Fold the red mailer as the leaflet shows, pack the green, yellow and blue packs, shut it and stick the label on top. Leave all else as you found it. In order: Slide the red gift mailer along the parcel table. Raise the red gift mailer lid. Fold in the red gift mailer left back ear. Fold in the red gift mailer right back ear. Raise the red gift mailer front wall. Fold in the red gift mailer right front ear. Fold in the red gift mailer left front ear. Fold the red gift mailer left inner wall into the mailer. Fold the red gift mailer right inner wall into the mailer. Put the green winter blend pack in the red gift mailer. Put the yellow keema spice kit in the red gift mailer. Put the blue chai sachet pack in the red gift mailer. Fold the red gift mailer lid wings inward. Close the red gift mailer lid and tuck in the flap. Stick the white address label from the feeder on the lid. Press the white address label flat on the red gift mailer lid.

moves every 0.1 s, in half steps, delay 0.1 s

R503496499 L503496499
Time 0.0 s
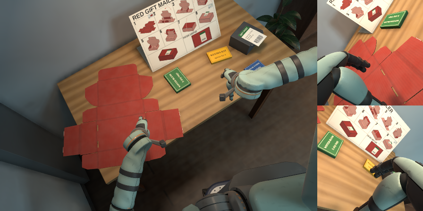C565 R542705357500600500482500598081t513490603i518589604m503590605e619640340 L462725321500600500518500402080t513510603i518411604m503411605e451700228

R503498497
R500502494496502505500
R496506486488506511500e501508504
R495508479480510514500e503502503
R489510471472516520500e505506504
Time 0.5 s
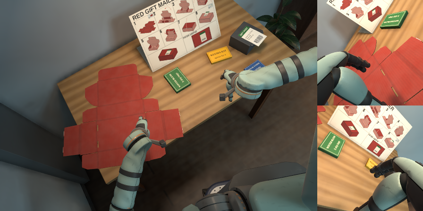C565 R541707355495600494485506599081t513490603i518589604m503590605e620641341 L462725321500600500518500402080t513510603i518411604m503411605e451700228

R485512463463522527500e509508505
R481510457455530533500e509508505
R475504451445536536500e511510506
R469496444435544539500e516514508
